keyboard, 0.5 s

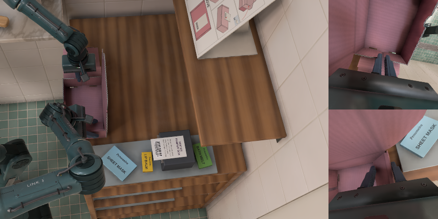R -99 1348 520, 57 81 12, 13 6 -99, 44. L -156 1327 707, 2 100 -6, -99 1 -12, 9. Base. Camera 2156, 10 91 41, 99 -11 0

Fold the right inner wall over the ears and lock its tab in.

R> a3 f13 s11 k4 e1 l3 x44 L> z3
